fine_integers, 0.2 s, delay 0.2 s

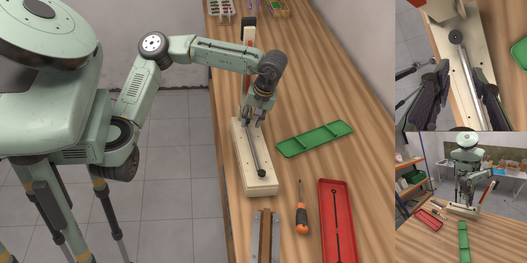R 644 200 132, -12 19 -97, 95 -26 -17, 34. Base. Camera 438 -662 889, 2 73 -68, 100 -4 -1
64414,19956,13154,-23294,-17567,-198,3430,0,0,0

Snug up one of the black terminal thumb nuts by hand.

64297,23752,13183,-15229,-24534,-1655,3433,-3,2,3
